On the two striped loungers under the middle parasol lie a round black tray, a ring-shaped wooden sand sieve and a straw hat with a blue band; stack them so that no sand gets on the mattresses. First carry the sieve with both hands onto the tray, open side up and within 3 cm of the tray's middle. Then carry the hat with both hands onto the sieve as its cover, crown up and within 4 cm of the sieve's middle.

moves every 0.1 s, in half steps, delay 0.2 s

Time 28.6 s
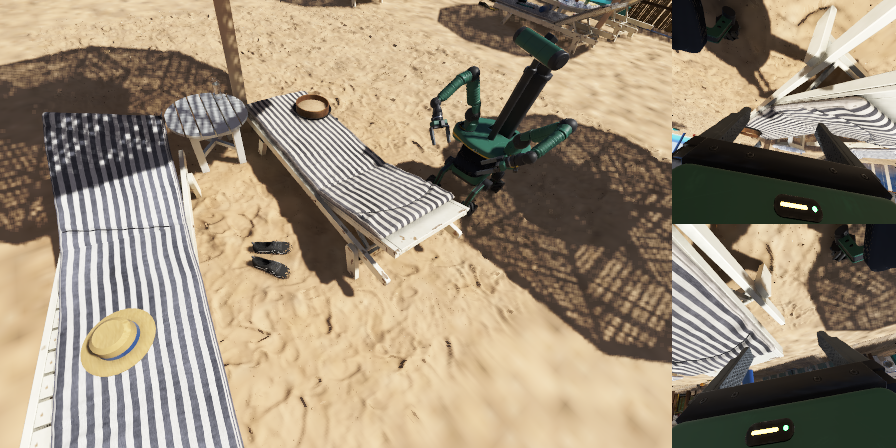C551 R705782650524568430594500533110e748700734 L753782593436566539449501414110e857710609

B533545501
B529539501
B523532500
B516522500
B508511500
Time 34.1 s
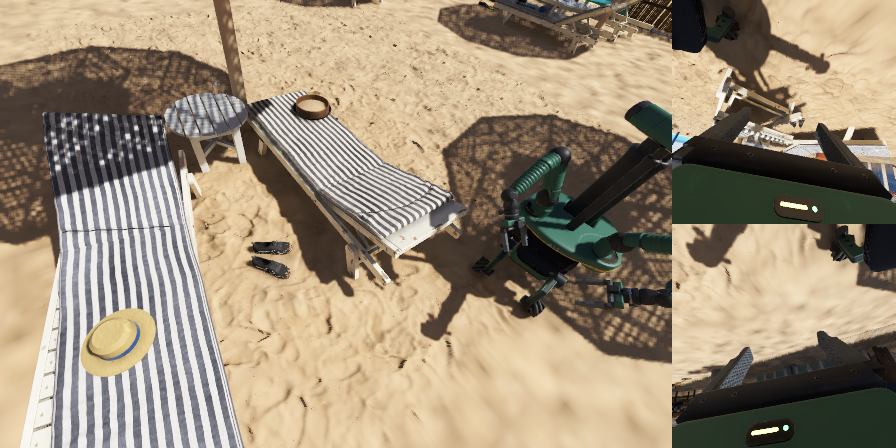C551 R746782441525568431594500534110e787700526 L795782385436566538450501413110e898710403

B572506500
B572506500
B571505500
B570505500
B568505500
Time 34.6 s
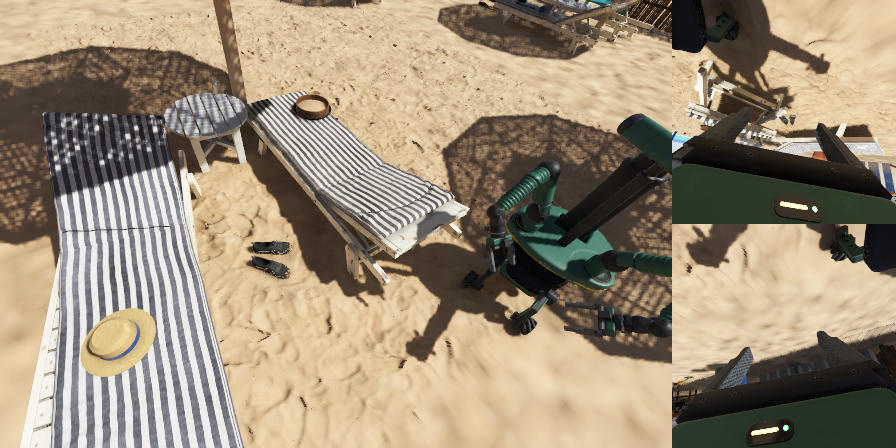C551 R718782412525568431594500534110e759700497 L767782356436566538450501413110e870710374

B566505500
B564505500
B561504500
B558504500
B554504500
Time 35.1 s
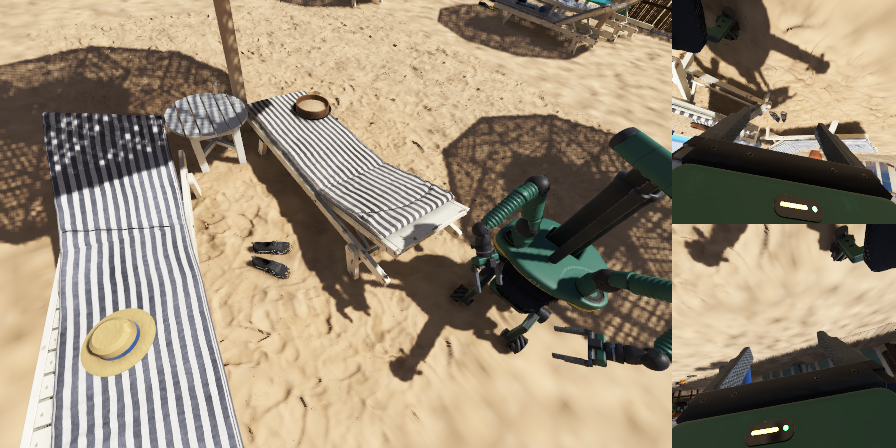C551 R692782386525568431594500534110e733700471 L741782329436566538450501413110e844710348

B550504500
B546503500
B542503500
B537503500
B532503500
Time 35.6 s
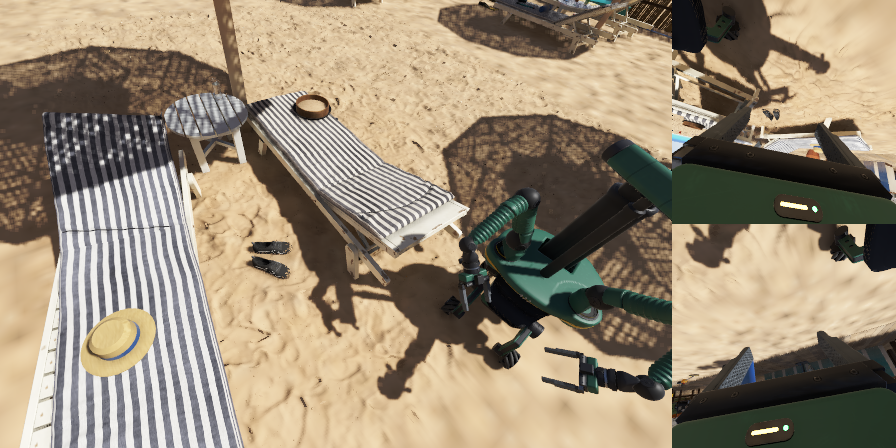C551 R673782366525568431594500534110e714700451 L722782310436566538450501413110e825710328

B526502500
B521501500
B516501500
B511501500
hold
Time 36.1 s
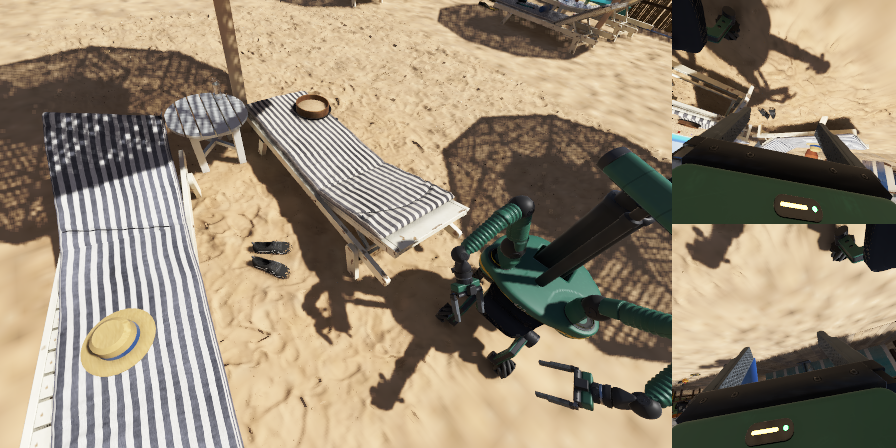C551 R663782356525568431594500534110e704700441 L712782300436566538450501413110e815710318

hold
hold
hold
hold
B502500500
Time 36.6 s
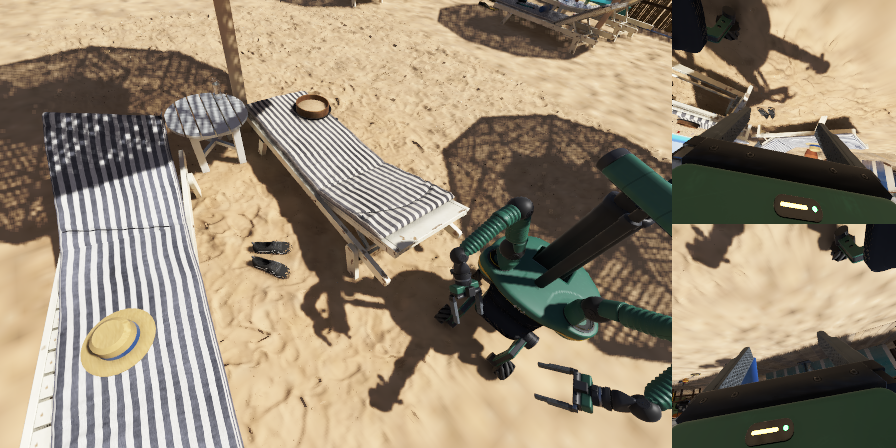C551 R663782355525568431594500534110e704700441 L711782299436566538450501413110e815710317

B506498500
B511497500
B516495500
B521494500
B526492500
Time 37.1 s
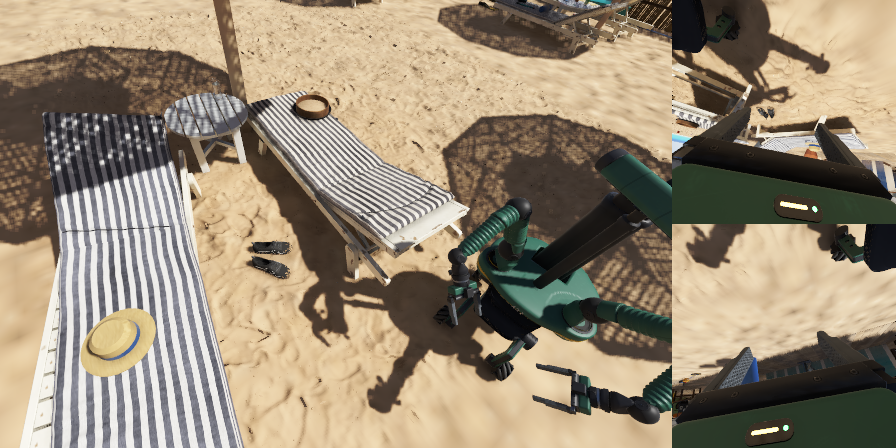C551 R659782353525568431594500534110e699700439 L707782297435566538450501413110e810710315

B531491500
B536489500
B540488500
B544487500
B548486500
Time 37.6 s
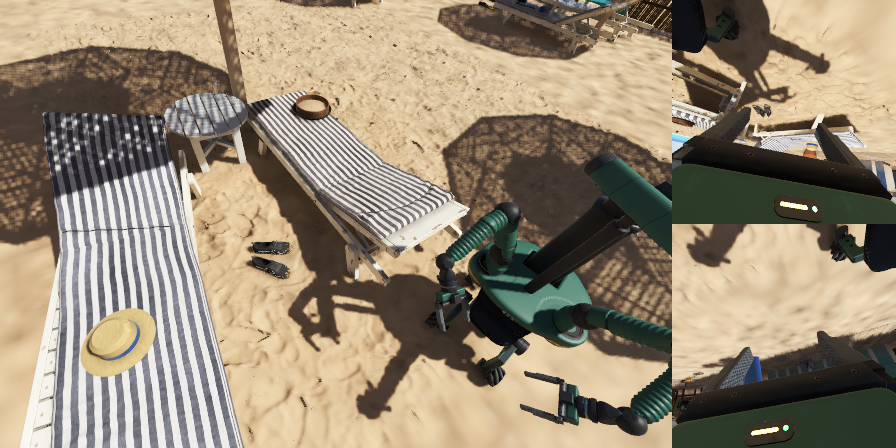C551 R641782345525568431594500534110e682700431 L690782289435566538450501413110e793710307

B551485500
B555484500
B558483500
B560482500
B563481500
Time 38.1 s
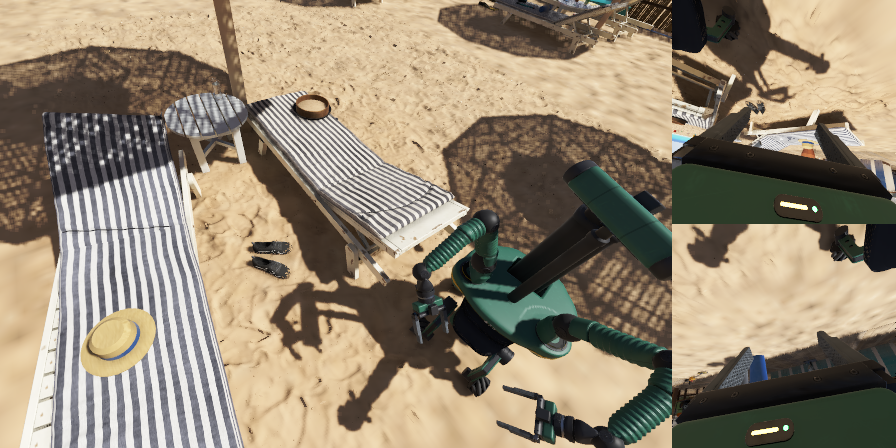C551 R614782332525568431594500534110e655700417 L662782276436566538450501413110e765710294

B565480500
B567480500
B568480500
B569480500
B569480500
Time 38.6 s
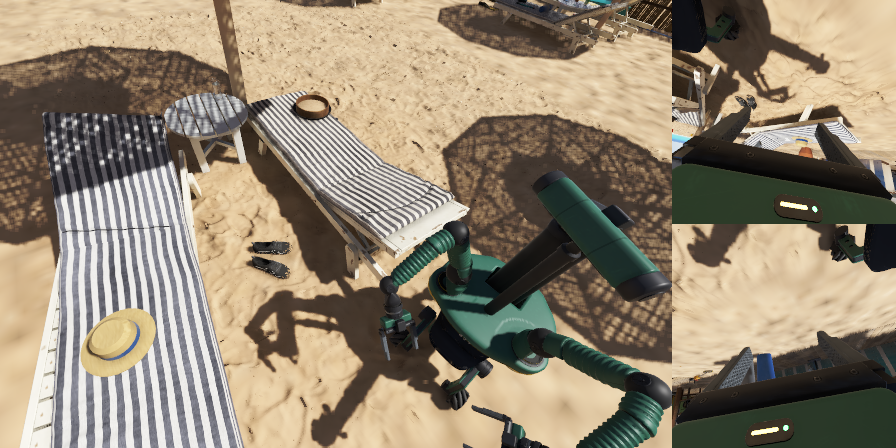C551 R579782316525568431594500534110e620700401 L628782260436566538450501413110e731710278

B569479500
B569479500
B569479500
B567480500
B566481500
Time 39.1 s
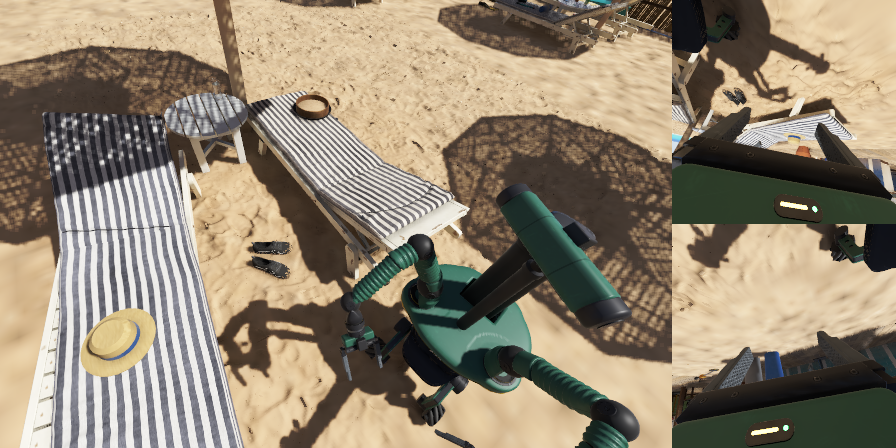C551 R542782299525568431594500534110e583700384 L591782243436566538450501413110e694710261

B564481500
B562481500
B559482500
B557483499
B554484499
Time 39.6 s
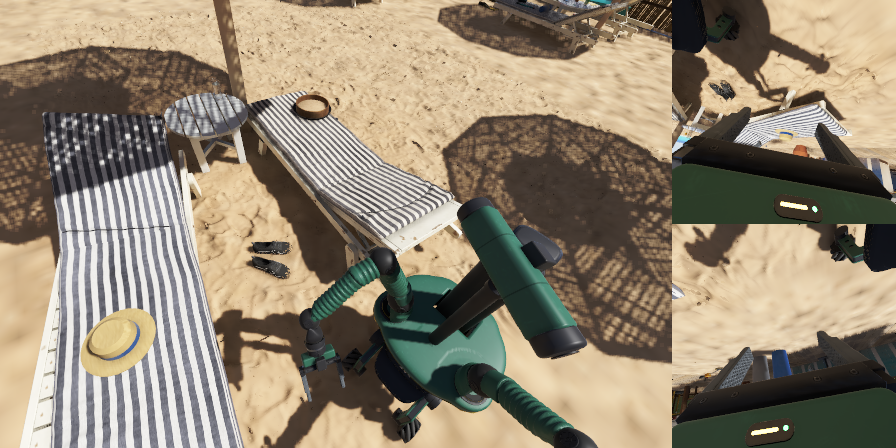C551 R509782284525568431594500534110e550700369 L558782227436566538450501413110e661710246

B550486500
B546487500
B542487500
B538488500
B534490500
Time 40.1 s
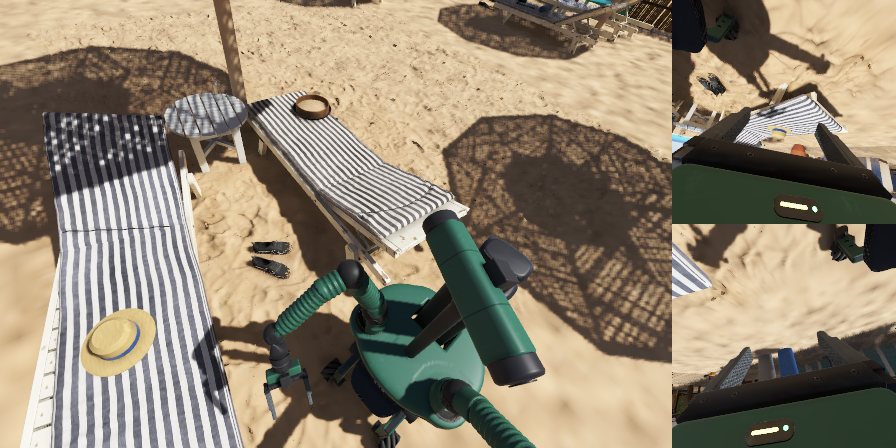C551 R483782272525568431594500534110e524700357 L532782215436566538450501413110e635710233

B529492500
B524493500
B519494500
B515496500
B510497500
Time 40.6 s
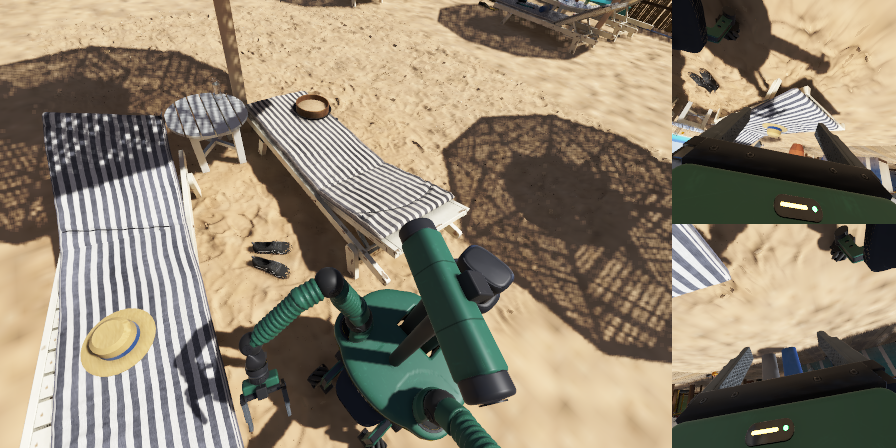C551 R468782265525568431594500534110e510700350 L517782209436566538450501413110e620710227

hold
B502498499
B504493496
B508487493
B511481490
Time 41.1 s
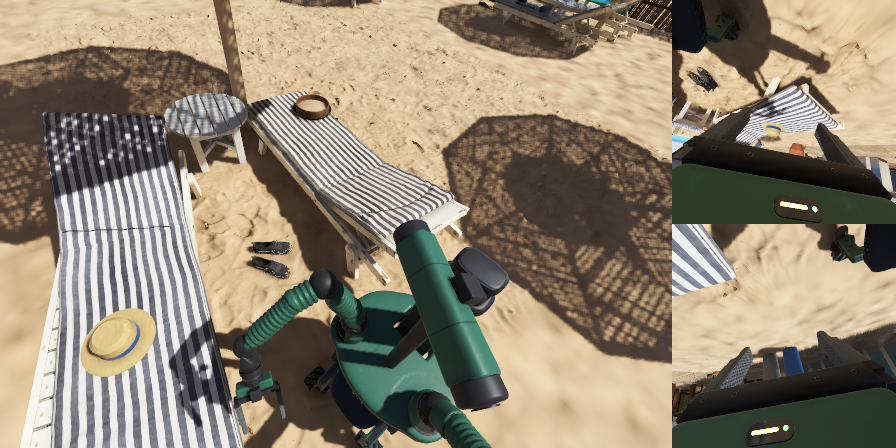C551 R465782265525568431594500534110e506700350 L513782208436566538449501414110e616710226

B515475486
B518469483
B521465480
B524460477
B526456475
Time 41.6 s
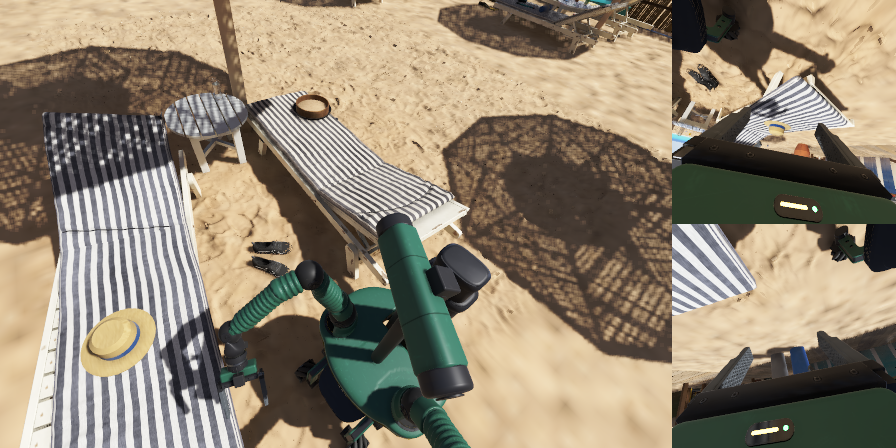C551 R445782278521568429596500528110e491700360 L490782218438566542445501417110e594710230

B528452473
B530448471
B532445469
B534443468
B535441467
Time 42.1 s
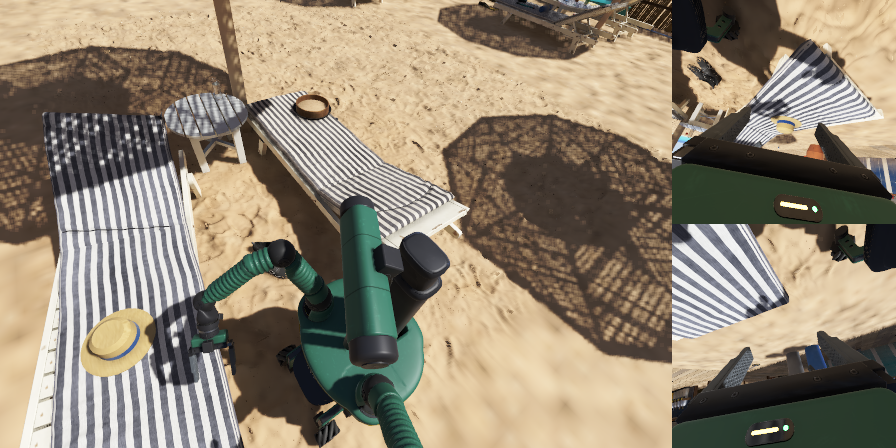C551 R411782304513568428598500517110e466700381 L450782240443566549436501423110e554710240

B535440466
B535439466
B535439466
B535440466
B535441467
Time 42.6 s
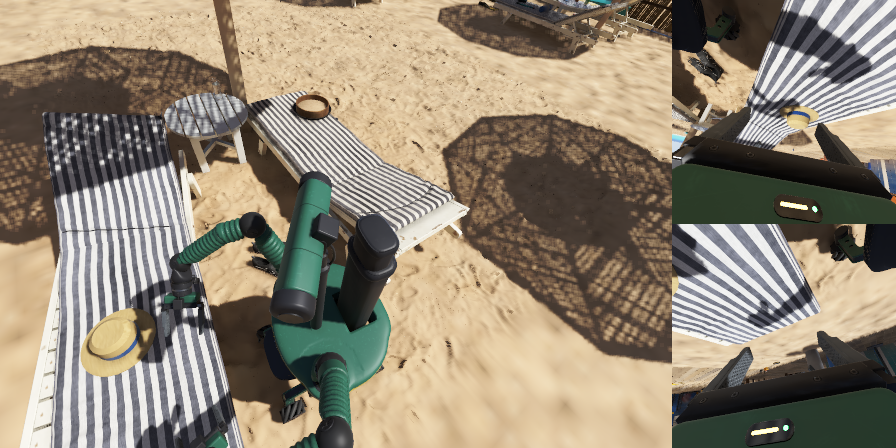C551 R374782340503568426600500504110e438700409 L404782272450566556426501432110e507710258

B534442468
B532445469
B530448471
B528451472
B526455474
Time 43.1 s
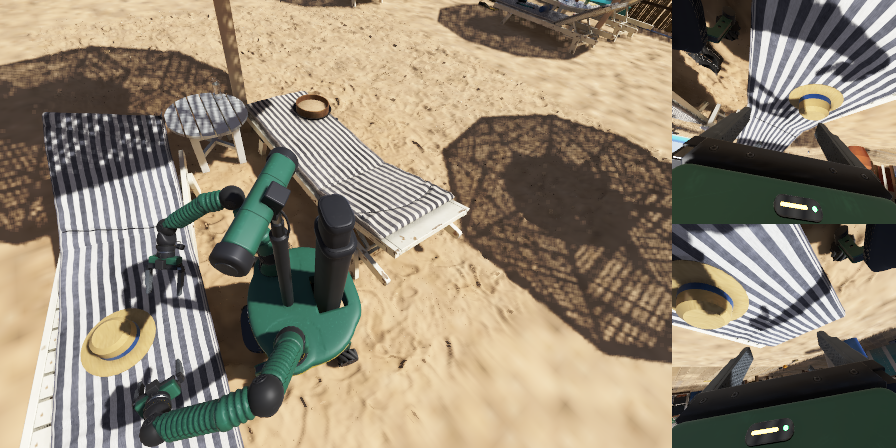C551 R344782378494568427600500492110e416700439 L365782307457567561419501442110e466710281

B524460477
B522464480
B519469483
B515475486
B512481489
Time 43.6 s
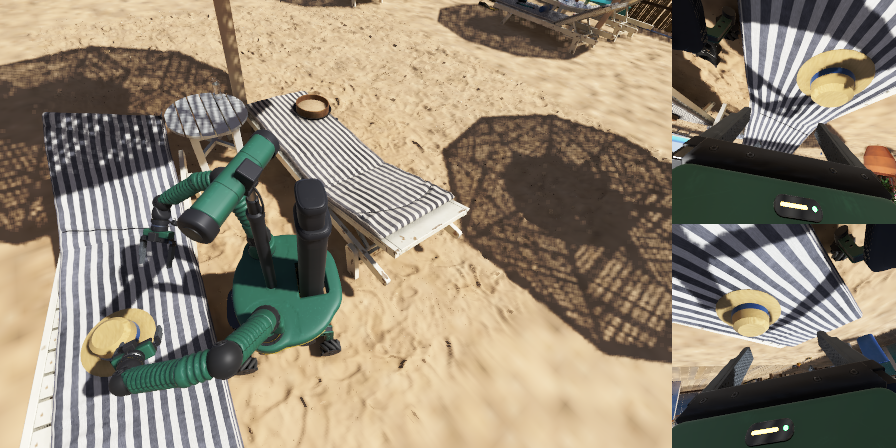C551 R325782407488567427599500484110e403700461 L340782334463567564414501449110e439710299

B509486492
B505492495
hold
hold
hold
